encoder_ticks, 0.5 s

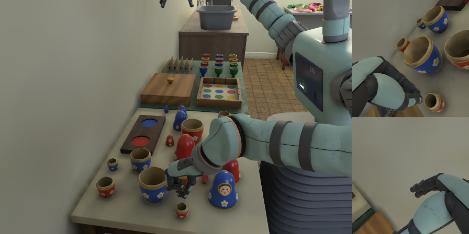R joints 137 78 -79 94 -119 110 -168, 533 -224 405, 0 0 -100, 100 0 0, 81, tips 13 -10 103, 18 89 104, 3 90 105. L joints 78 98 -71 118 87 -49 49, 527 330 73, 0 0 -100, -97 25 0, 0, tips 13 -34 104, 14 -43 106, 5 -37 59. Torso joints 152. Base. Camera 531 755 508, 1 -87 -49, -100 -1 -1
3609,2930,1151,3117,692,3302,134,81,13,-10,103,18,89,104,3,90,105,2931,3163,1235,3390,3041,1491,2603,0,13,-34,104,14,-43,106,5,-37,59,152,0,0,2048

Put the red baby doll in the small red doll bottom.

3609,2930,1151,3117,692,3302,134,81,13,-10,103,18,89,104,3,90,105,2943,3154,1246,3467,2968,1426,2713,3,12,-25,105,13,-54,106,5,-37,61,152,0,0,2048
